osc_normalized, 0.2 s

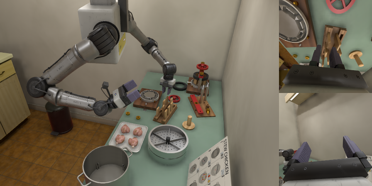R 199 -324 1256, 82 28 49, 28 -96 9, 94. L 363 145 956, -5 -8 -100, 91 -42 -1, 28. Base. Camera 308 -1129 1757, -9 84 -54, 99 11 0

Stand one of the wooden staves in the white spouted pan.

[0.000, 0.000, 0.000, 0.000, 0.000, 0.000, -1.00, 0.036, -0.016, -0.064, 0.084, -0.047, 0.017, 0.41, 0.000, 0.000, 0.000]
